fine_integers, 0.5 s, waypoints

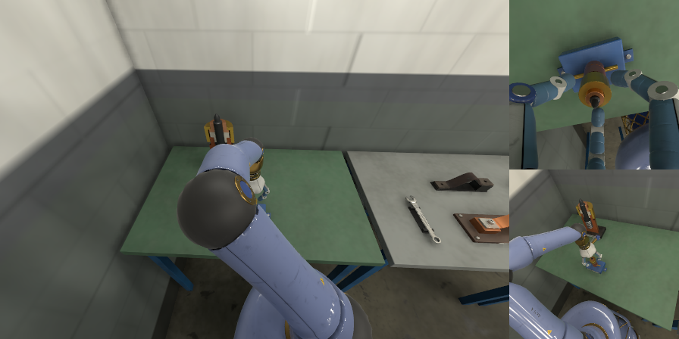R 433 183 108, -1 0 -100, -71 -70 1, 52, tips 0 -34 146, 31 13 146, -27 22 146. Base. Camera 20 155 724, 68 3 -73, 4 -100 0
43264,18321,10787,28965,-12067,-118,5190,0,-3398,14598,3105,1253,14615,-2663,2175,14639,0,0,0

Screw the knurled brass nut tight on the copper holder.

43272,18249,18019,28958,-12046,-140,6968,0,-4284,14651,3770,2110,14682,-3711,2208,14664,5,-4,0
